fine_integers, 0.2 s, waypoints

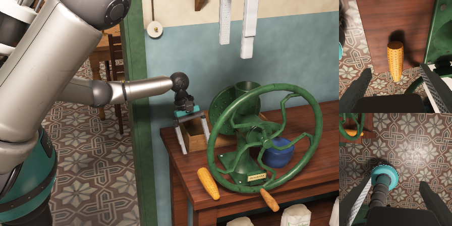R 441 -108 584, 0 0 -100, 0 -100 0, 80. L 502 269 121, 15 -37 -92, 99 5 14, 80. Camera 195 -621 743, 21 86 -46, 97 -25 -3
44115,-10783,58387,-31411,-6,-23,8000,50171,26923,12147,19268,19655,-2331,8000

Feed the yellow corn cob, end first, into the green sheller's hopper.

44135,-10783,58379,-31409,-10,-22,8000,50116,26736,11747,19260,19648,-2336,5800
